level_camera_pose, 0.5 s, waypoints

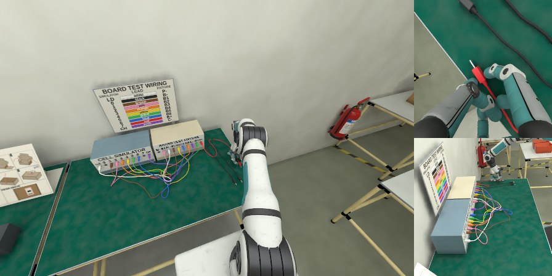R 215 867 694, 9 93 -35, -24 36 90, 39, tips 0 28 100, 16 -6 146, 16 22 109, -16 22 108, -16 -5 146. Base. Camera 1732, 0 68 73, 100 0 0
R554717423509593465476536590039t500500500i500500500m500500500r500500500l500500500 B500500500

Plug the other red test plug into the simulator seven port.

Rt500501500i484505490l517504490
